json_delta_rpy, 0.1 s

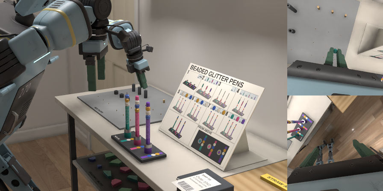R 424 -288 1133, 0 0 -100, 0 -100 0, 110. L 486 329 949, 24 16 -96, 58 -82 0, 12. Base. Camera 688 -1443 1454, -11 95 -30, 99 11 0

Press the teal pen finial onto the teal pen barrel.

{"left": {"position": {"x": -5.9, "y": -22.0, "z": 8.2}, "grip": 0.00}}
